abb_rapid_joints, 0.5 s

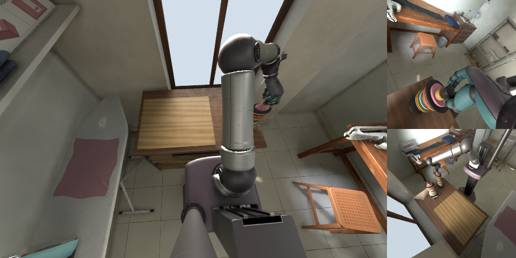R joints -3 46 -45 81 -3 79 114, 447 -294 1157, 0 0 -100, -86 -51 0, 30, tips 15 23 124, 23 68 125, 6 67 125, -10 42 56, -22 42 51. Torso joints 845. Base. Camera 8 148 1711, 46 -3 -89, -7 -100 0
MoveAbsJ [-2.5,46.3,-44.8,80.5,-3.1,79.0,114.1], vmax, fine, tool0;
g_MoveTo 30.2;
Set_thumb [15.4,22.6,124.3];
Set_index [23.4,68.4,125.5];
Set_middle [6.3,67.3,125.0];
Set_ring [-10.1,42.4,56.1];
Set_little [-21.9,42.0,51.1];
Set_torso [845.2];
Set_base [0.0,0.0,0.0];

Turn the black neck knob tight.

MoveAbsJ [-5.1,26.9,-39.9,106.7,-24.6,32.9,75.1], vmax, fine, tool0;
g_MoveTo 36.1;
Set_thumb [14.8,20.9,124.3];
Set_index [23.8,72.0,125.5];
Set_middle [6.3,72.2,125.0];
Set_ring [-10.1,40.3,64.8];
Set_little [-21.1,39.7,57.9];
Set_base [0.0,0.2,0.0];
